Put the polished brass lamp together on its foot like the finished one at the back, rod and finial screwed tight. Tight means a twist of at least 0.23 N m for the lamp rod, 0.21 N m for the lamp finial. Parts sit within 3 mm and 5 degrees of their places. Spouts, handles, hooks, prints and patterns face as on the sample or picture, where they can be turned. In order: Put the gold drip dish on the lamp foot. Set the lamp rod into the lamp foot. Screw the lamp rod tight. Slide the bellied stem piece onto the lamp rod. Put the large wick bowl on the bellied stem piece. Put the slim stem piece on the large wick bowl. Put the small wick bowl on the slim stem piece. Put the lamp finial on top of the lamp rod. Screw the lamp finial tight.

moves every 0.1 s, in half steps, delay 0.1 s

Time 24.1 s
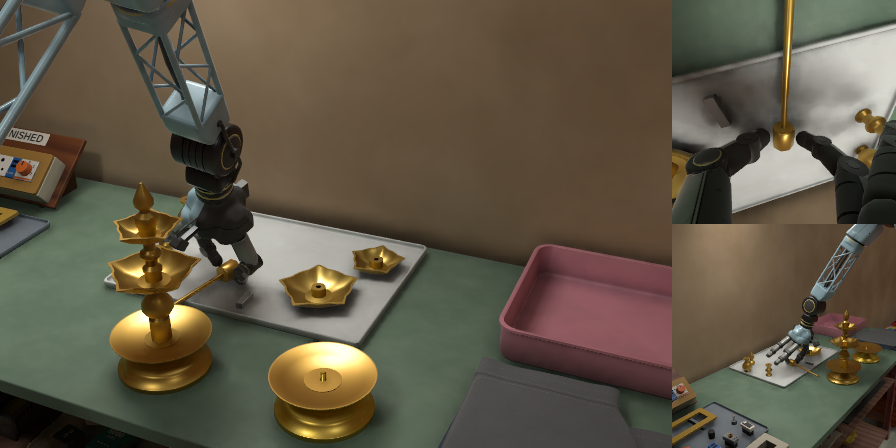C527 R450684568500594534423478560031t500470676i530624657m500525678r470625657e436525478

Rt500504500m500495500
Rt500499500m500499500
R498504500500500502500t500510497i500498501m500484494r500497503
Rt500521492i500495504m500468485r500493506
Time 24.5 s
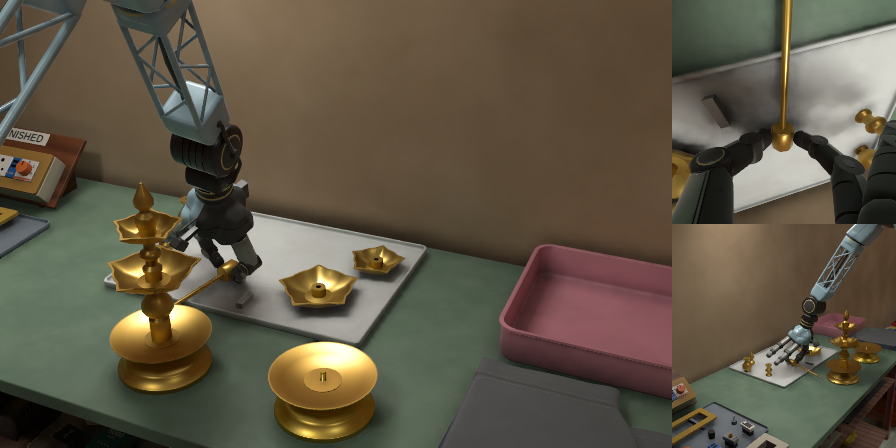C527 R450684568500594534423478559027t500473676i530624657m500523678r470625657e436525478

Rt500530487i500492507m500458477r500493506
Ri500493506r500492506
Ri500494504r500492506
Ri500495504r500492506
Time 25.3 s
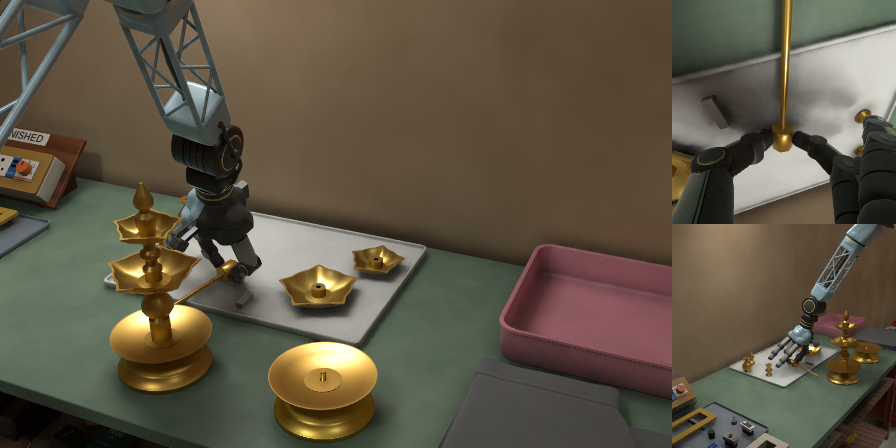C527 R450684568499594534423478559022t500475675i530608670m500520677r470607670e437525478

R513456493491494505500t500525490m500462481r500493504
R528444485483488510500t500528488i500497502m500459477
R551444471474484516500i500496502e539498470
R564454460468480519500i500497502m500458477r500498501
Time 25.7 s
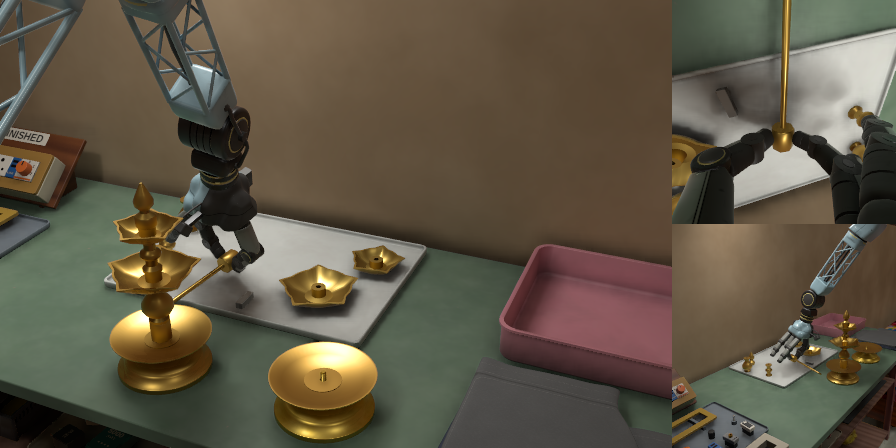C527 R452677567495596528421479558022t500475675i530606671m500520677r470599675e439523474

R575466453462478518500
R579478447460478518500i500498501
R578486445460478516500i500500499
R576490441460478516500
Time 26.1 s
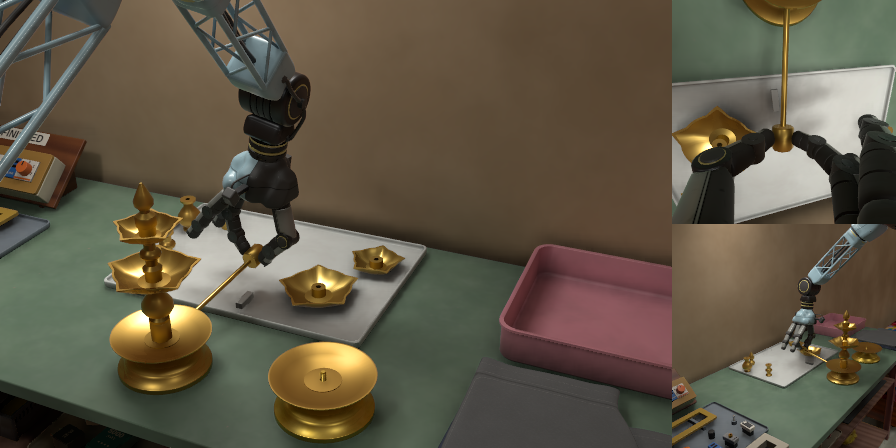C527 R467670556480598499415483550019t500476675i530602674m500519677r470598676e451530473

R570492436458478514500i500498501m500460477
R561492429458478514500i500494503
R549492424459476512500
R542492418457476510500
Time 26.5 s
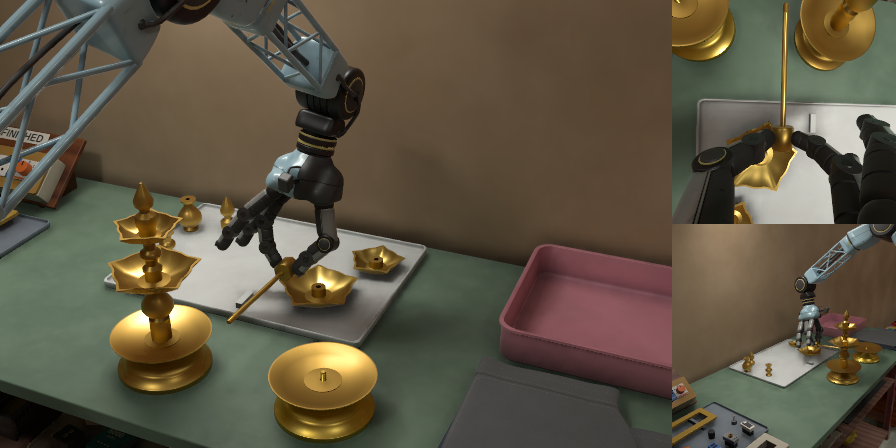C527 R479668544473593473410486541019t500476675i530600674m500519677r470598676e456539476

R530492414457478508500
R519494411457478506500i500498501
R511494409455476506500
R505496408455476504500
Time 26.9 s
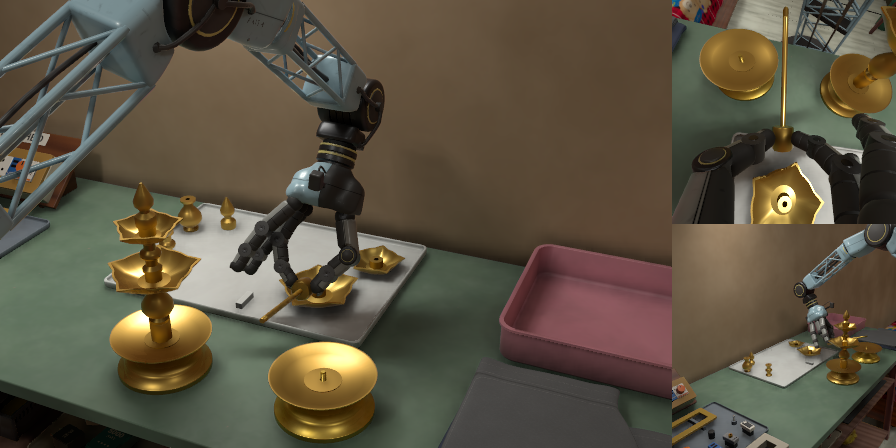C527 R486666527475580445405491530019t500476675i530597676m500519677r470597676e458547480

R503498408456476502500
R505500406456478502500
R509506406456478502500e483528531
R515512411456478500500e485534533
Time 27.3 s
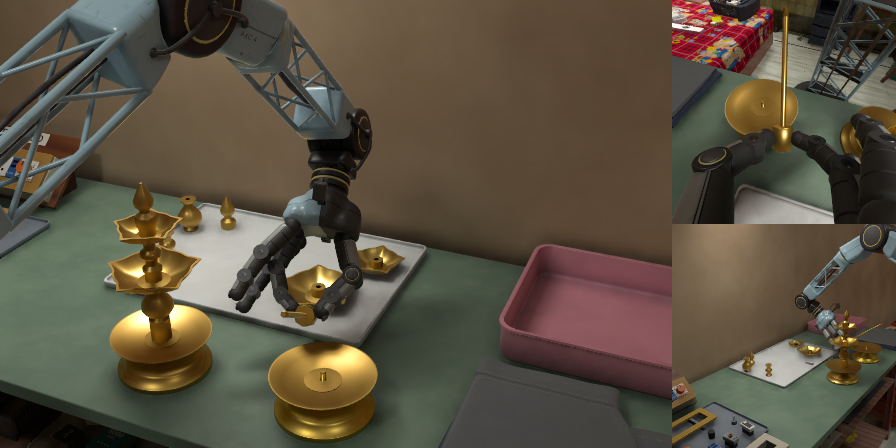C527 R488666505485557419401496515019t500477675i530595676m500519677r470597676e455552486

R515516423456478498500
R516518437460478496500
R514518457466482497500
R509512473474486498500
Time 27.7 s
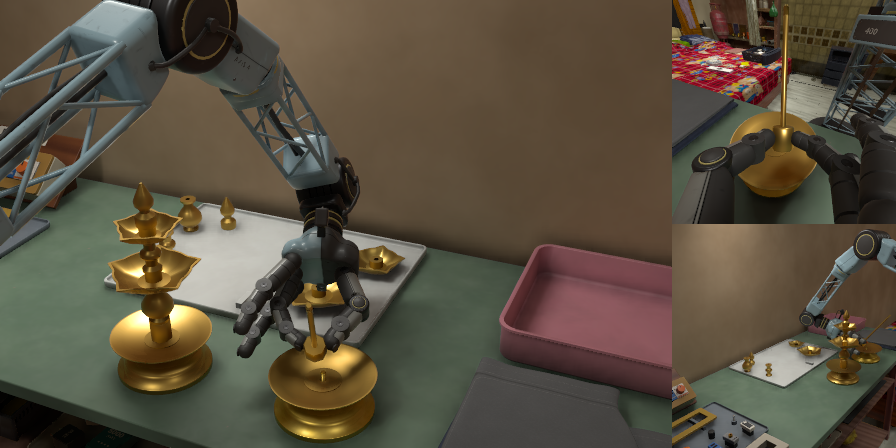C527 R491668491497535406400499503019t500477675i530595676m500519677r470597676e453558490

R505506486484492498500
hold
hold
R500498500
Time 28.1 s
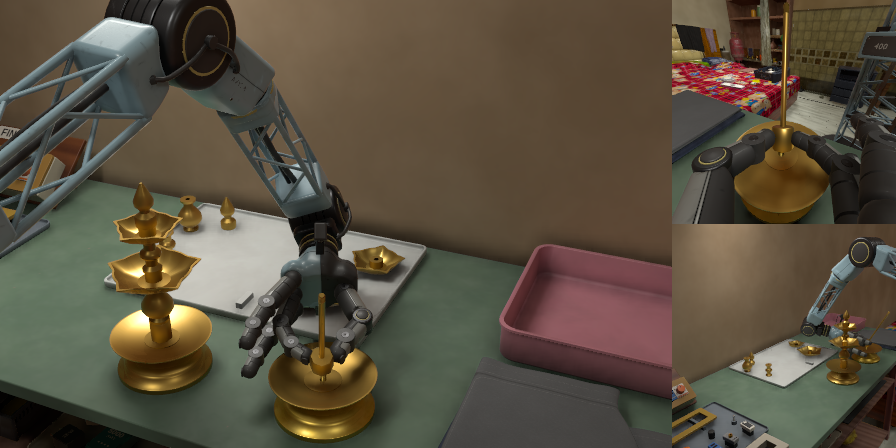C527 R493670488504524403400501496019t500477675i530595676m500519677r470597676e452563494

hold
hold
R500498500498500500500
R500500500496500500500
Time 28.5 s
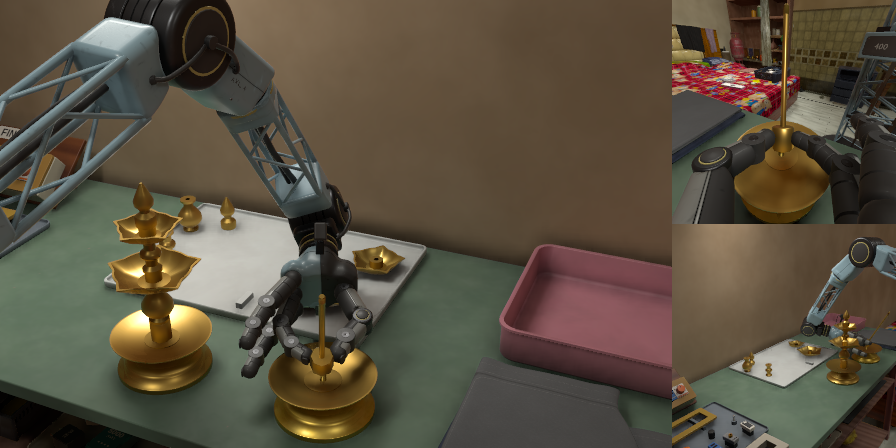C527 R493670488504524403400501496019t500477675i530595676m500519677r470597676e452563494

R500500500494500499500
R500502500492500499500
R502502500492500499500
R502502500492500499500
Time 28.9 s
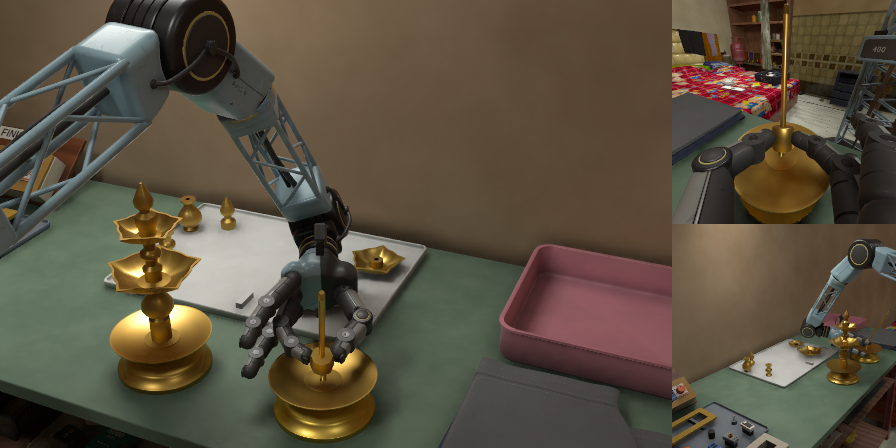C527 R493670488504519402400501496019t500477675i530595676m500519677r470597676e452566495

R502500500492500499500
R500500500492500499500
R500502500494500499500
R500506500
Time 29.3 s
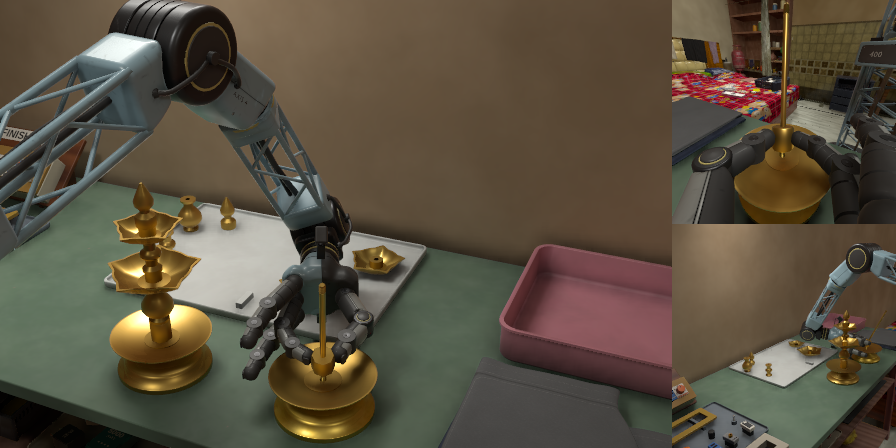C527 R493670488504515401400501497019t500477675i530595676m500519677r470597676e452569496

R500510500
R500512500
R500498500
hold
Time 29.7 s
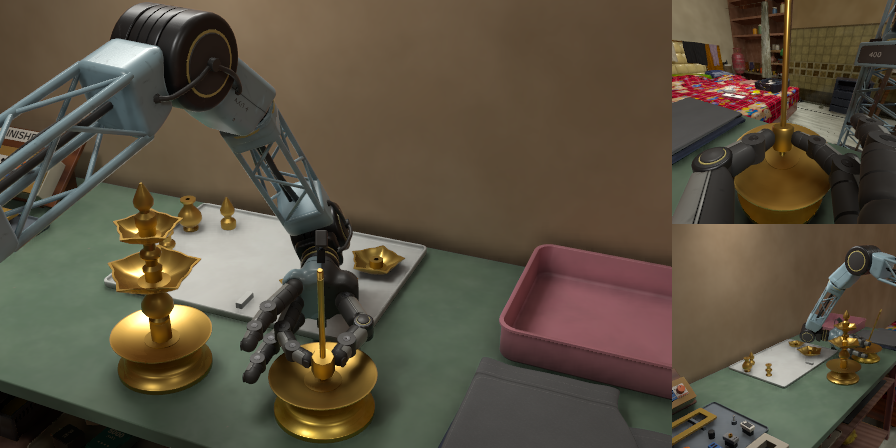C527 R493672488504514401400501497019t500477675i530595676m500519677r470597676e452571497

hold
hold
hold
hold
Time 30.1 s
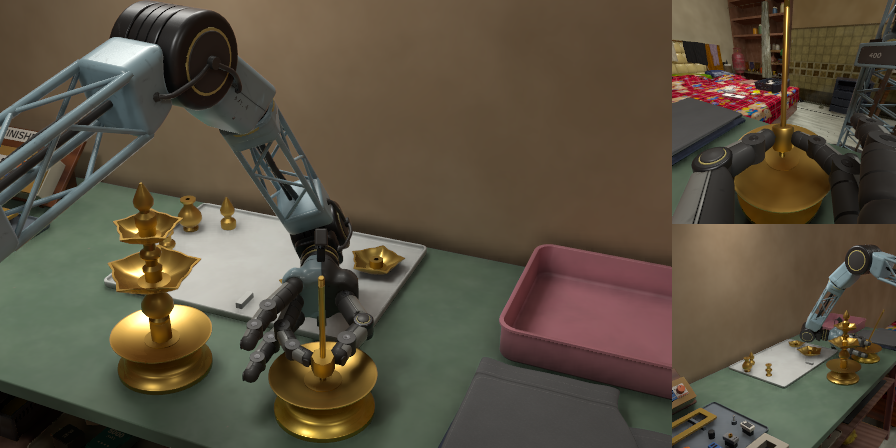C527 R493671488504514401400501496019t500477675i530595676m500519677r470597676e452570497

R500496502
R500494502
R500492500
R500492498
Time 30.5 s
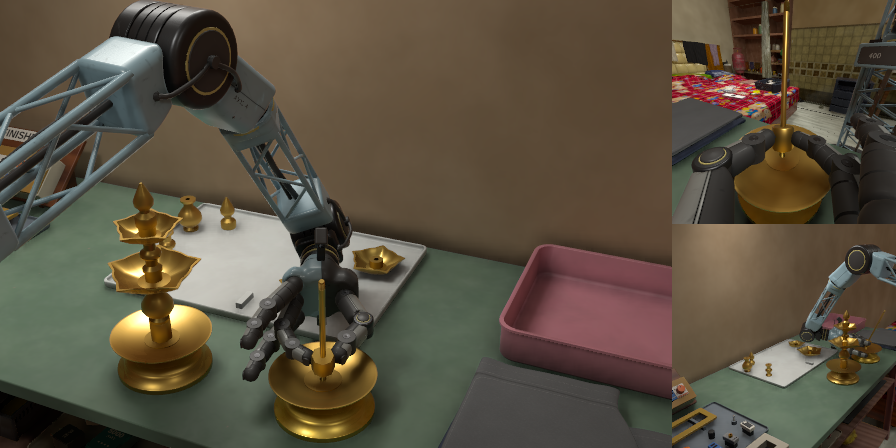C527 R493670488504514401400501496019t500477675i530595676m500519677r470597676e452570497

hold
R500496500
hold
hold
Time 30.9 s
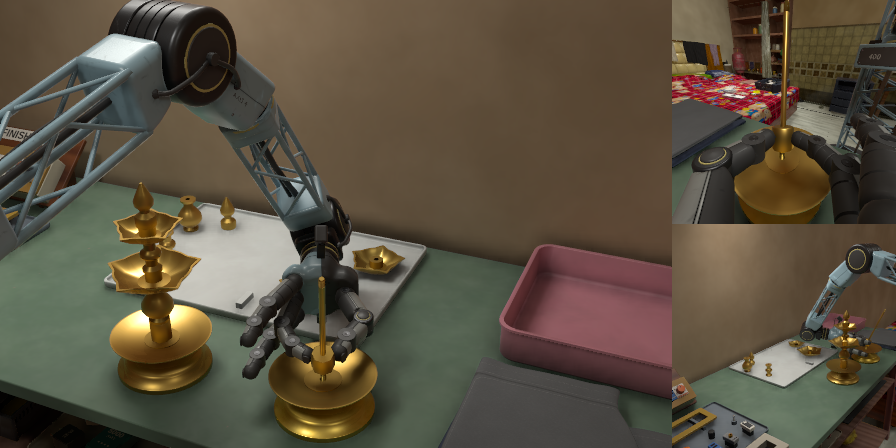C527 R493669488504514401400501496019t500477675i530595676m500519677r470597676e452569497

hold
R500500500
R500504502498500500500e489508509
R498506502e482512516
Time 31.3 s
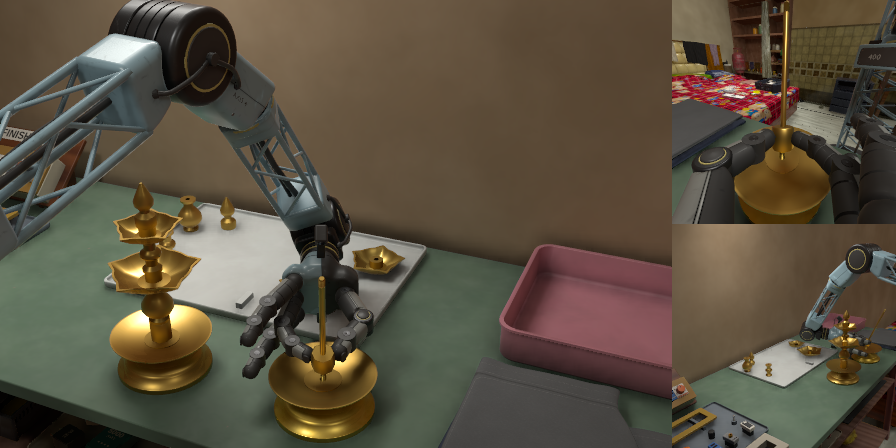C527 R493669488504514401400501496019t500477675i530595676m500519677r470597676e452569497

R498510502e480512516
R500510502e487512513
R500512500e495512508
R500498500e502498498
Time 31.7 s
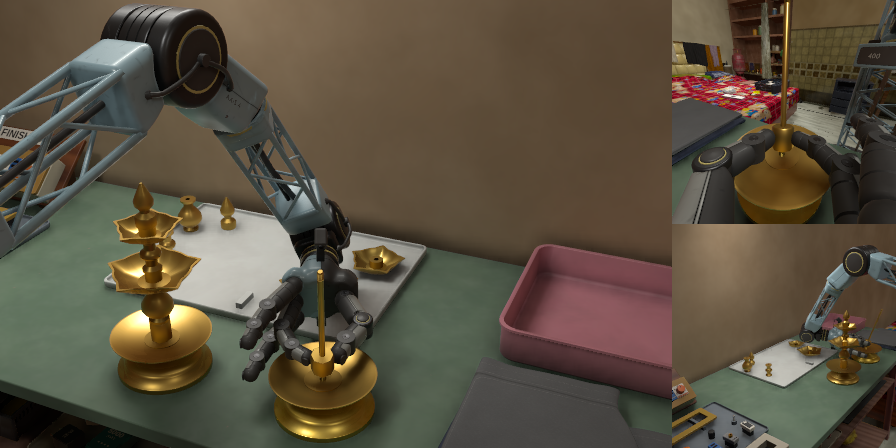C527 R493671488504513401400502497019t500477675i530595676m500519677r470597676e448572500

hold
hold
hold
hold
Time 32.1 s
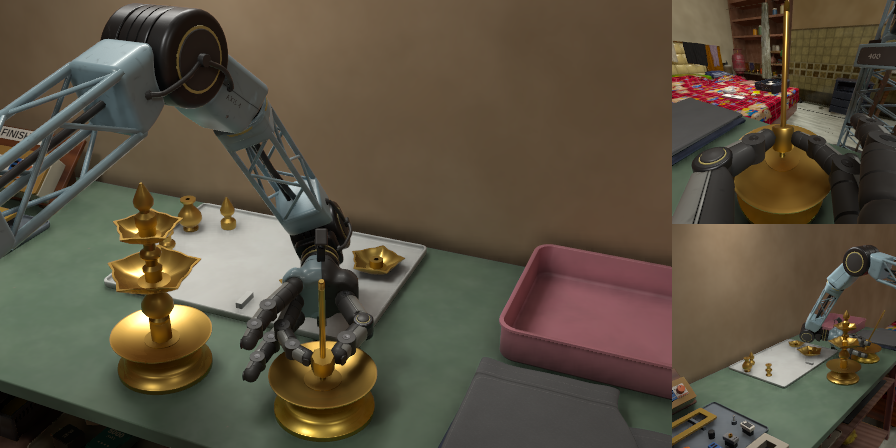C527 R493671488504513401400501497019t500477675i530595676m500519677r470597676e449571499

hold
R500496502
R500494502
R498490500
